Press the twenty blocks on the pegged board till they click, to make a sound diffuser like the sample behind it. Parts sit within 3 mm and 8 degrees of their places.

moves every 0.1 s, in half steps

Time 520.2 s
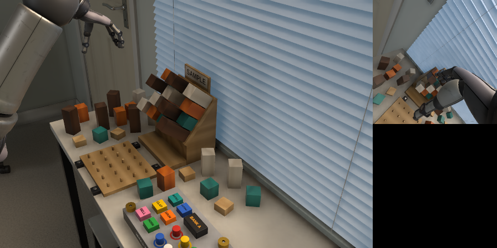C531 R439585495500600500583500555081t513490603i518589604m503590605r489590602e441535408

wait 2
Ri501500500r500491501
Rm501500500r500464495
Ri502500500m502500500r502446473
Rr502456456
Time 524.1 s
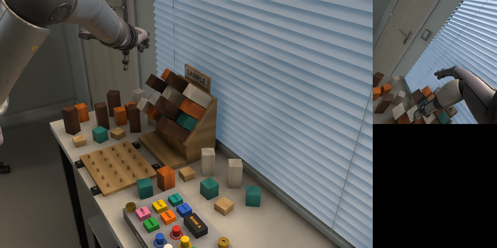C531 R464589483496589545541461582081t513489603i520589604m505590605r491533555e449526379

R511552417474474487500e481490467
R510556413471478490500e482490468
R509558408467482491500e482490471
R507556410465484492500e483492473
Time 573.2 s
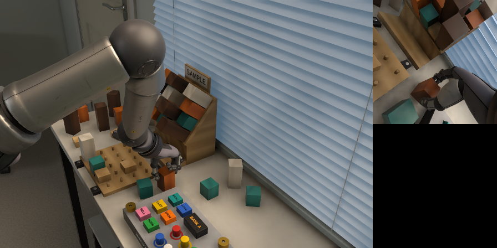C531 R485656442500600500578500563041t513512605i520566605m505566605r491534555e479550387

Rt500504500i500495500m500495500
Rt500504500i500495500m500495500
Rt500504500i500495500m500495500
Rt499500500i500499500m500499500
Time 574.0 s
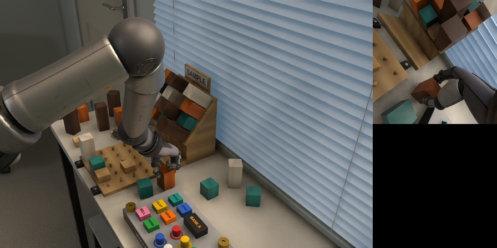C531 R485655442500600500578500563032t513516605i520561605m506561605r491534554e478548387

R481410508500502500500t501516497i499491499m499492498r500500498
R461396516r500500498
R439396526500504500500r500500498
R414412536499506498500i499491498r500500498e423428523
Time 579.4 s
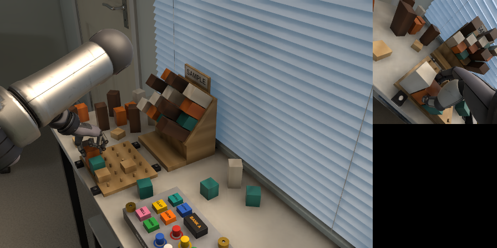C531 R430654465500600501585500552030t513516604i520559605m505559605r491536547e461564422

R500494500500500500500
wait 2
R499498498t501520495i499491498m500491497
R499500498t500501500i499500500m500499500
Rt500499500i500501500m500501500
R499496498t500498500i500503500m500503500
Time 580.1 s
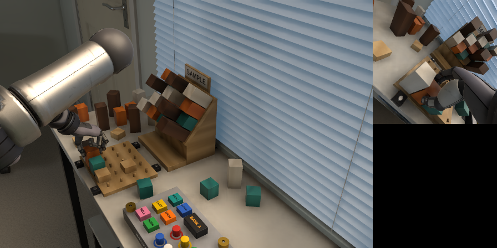C531 R430654465500600502585499552033t513514604i520560605m505560605r491536547e461563422

R499482498t500497500i501503500m500503500
R502462499t500494500i500507500m500506500r500499502
R511438494500498500500t500496500i500505500r500499504
R525428483499492498500i499504500m500505500r500499504
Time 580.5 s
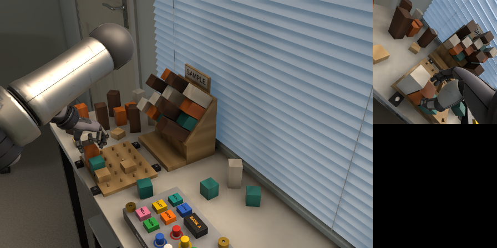C531 R430648464500600502585499552043t513510604i521566605m505566605r491535548e462559420

R555442463496486498500t499500500r500499505
R585464442495478497500t500501500r500499505
R600484430495474497500i500501500e564462385
R608494426493472495500t500501500e559472376
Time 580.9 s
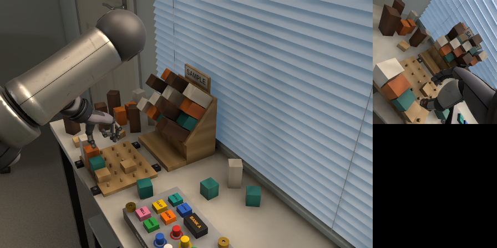C531 R444640456502600499578499562045t513510604i520567605m505568605r492534554e471550404

R609498431493472495500r500500501e550480373
R611500437493472495500
R613500443493472495500
R618498449495472494500
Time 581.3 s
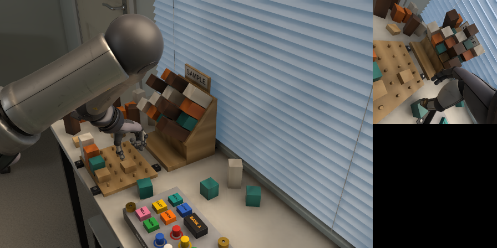C531 R464640444505600496566500575045t513510604i520568605m505568605r492534555e479546381

R621498456495472494500
R622498461495470494500
R626498466495470491500
R626498468495472491500e490490462
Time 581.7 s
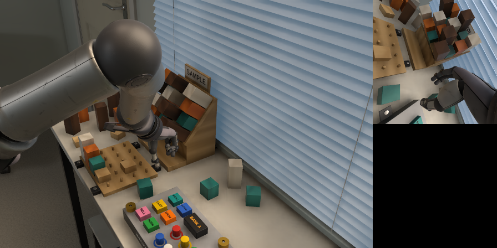C531 R487640437509599495551500586045t513510604i520568605m505568605r492534555e479544365

R627498473497472493500e492488486
R626498476497472493500
R626500478497472493500
R626504478497472493500
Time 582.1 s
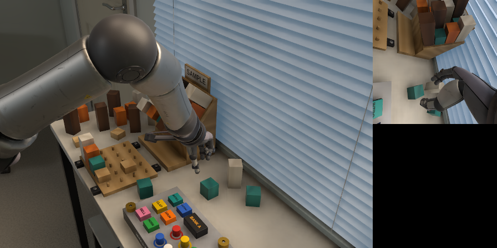C531 R511640432515599494535500594045t513510604i520568605m505568605r492534555e477542366

R625512480497472493500
R622520479498472491500
R607532481499476493500
R590540484501480494500
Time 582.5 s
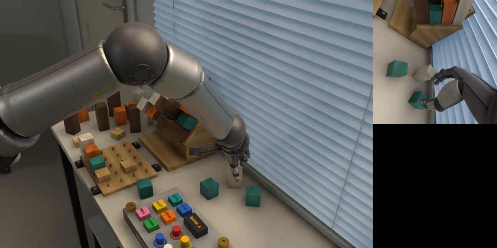C531 R533644428520598496519500598045t513510604i520568605m505568605r492534555e481549374

R561546490499486496500
R535542495
R514532499
R504522499
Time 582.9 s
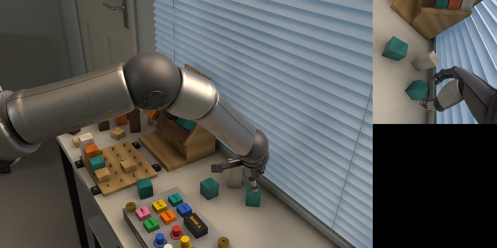C531 R542652427522598497512500599045t513510604i520568605m505568605r492534555e485559376

R500512500
hold
R497500500
hold
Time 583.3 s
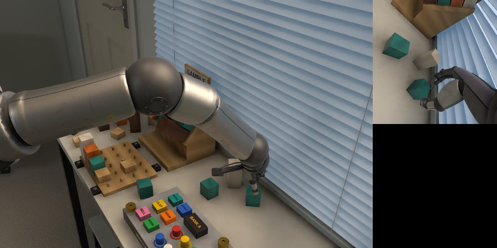C531 R542653427522598497512500599045t513510604i520568605m505568605r492534555e485561376

hold
R498498501
hold
R498500501
R497512503500498500500
R494524505
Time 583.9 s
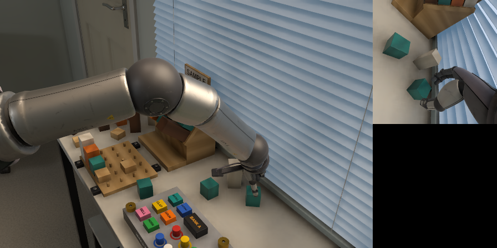C531 R542654427522598497512500599045t513510604i520568605m505568605r492534555e486561376

R495532504
R496530501t500505500i500496500m500496500
R497524500i500495500m500495500
R497516500t500505500m500495500
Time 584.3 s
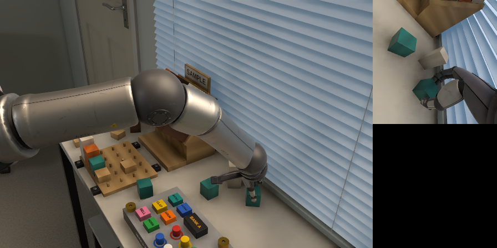C531 R542660427522598497512500599039t513513604i520565605m505565605r492534555e487566376

Rt500504500i500495500m500495500
R498502501t500504500i500496500m500495500
Rt500499500i500496500m500495500
Rt500503499i500499500m500499499
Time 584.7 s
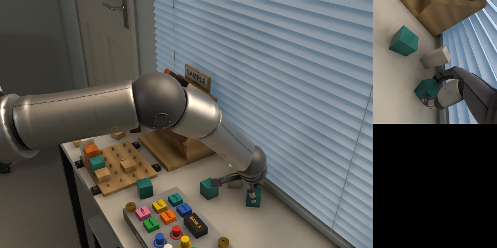C531 R542661427522598497512500599034t513514605i520561605m505560606r492534555e487567376

Rt501510498i500498499m500497498r500500498
R498496501t501517497i499496499m500495498
R496480501t501516497i499494499m500494498r500500497e497482505
R494460502t501515497i499493499m500492498
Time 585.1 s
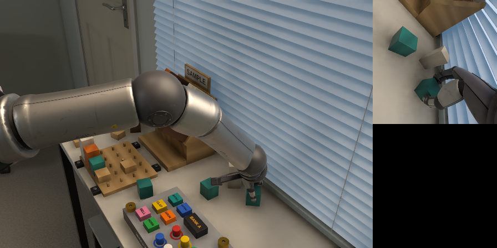C531 R542659427522598497512500599031t513517604i520562605m505561605r492534553e487566376

R488434502502498499500i499492499r500500498
R480414503500496497500r500500498
R458402505500492500500r500500498
R435402511500486500500
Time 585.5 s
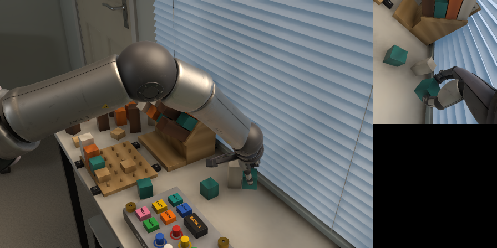C531 R538647428523597498509499600031t513517604i520561605m505561605r492534551e483554374

R412416514500482500500r500501498
R394436518500480500500
R383458517498478501500
R377474519498476501500r500501498
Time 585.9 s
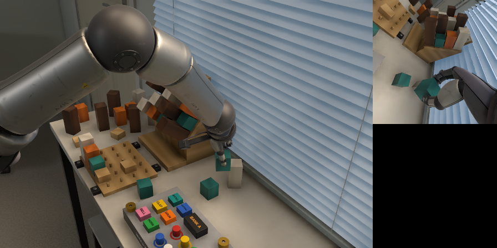C531 R518634431523597501496500600031t513517604i520561605m505561605r492535549e476540369

R375488520500474500500
R374498522500474500500
R374504524500474500500
R374504529500474500500
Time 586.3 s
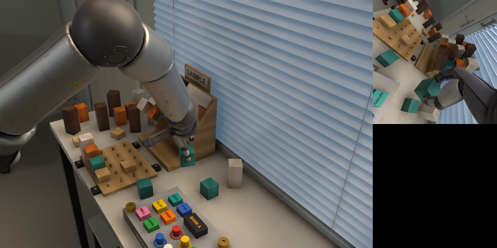C531 R496634435523597505480500598031t513517604i520561605m505561605r491536547e473536365

R377506535500472500500
R379506541500472500500
R386506553500472500500
R397508567500470500500
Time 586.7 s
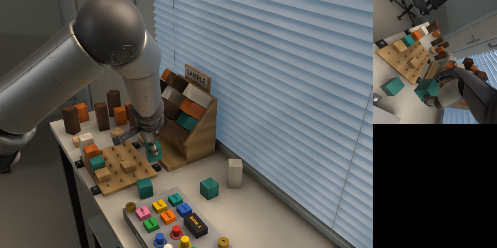C531 R477635441522597508465500594031t513517604i520561605m505561605r491536547e474536368

R423512590500472500500
R449520603501474502500
R468538595501480502500
R481554572501484502500
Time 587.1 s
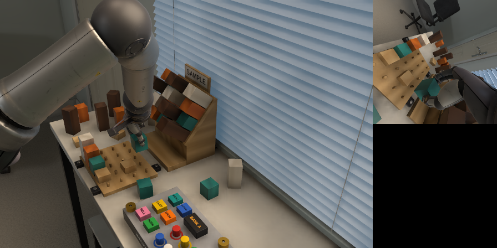C531 R465640459520597512449500586031t513517604i520561605m505561605r491536547e474540384

R491558543
R496552521
R499538508502498499500
R498524501
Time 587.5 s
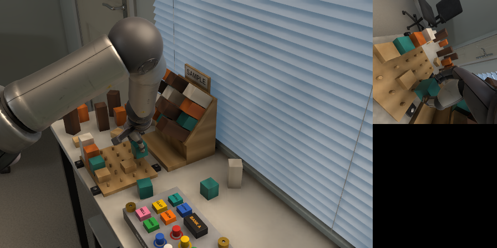C531 R464649463520597513447500585031t513517604i520561605m505561605r491536547e478550391

R500512500
hold
R498502501
R497500500t500515497i500492498r500501500
